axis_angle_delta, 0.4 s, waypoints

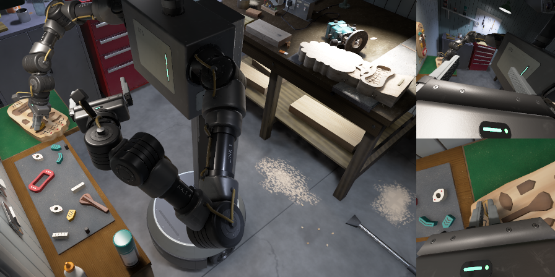R 515 -437 64, 45 1 -89, 2 -100 0, 12. L 359 131 549, -35 -94 -7, -93 34 12, 110. Base. Camera 534 790 1056, -42 -53 -74, -79 61 0

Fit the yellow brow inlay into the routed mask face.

right position: 0.1 0.0 -0.9; rotation: 0.54 -0.57 0.62 0.1; gripper: 0.0
left position: 0.0 0.0 0.0
base: 0.0 0.0 0.0
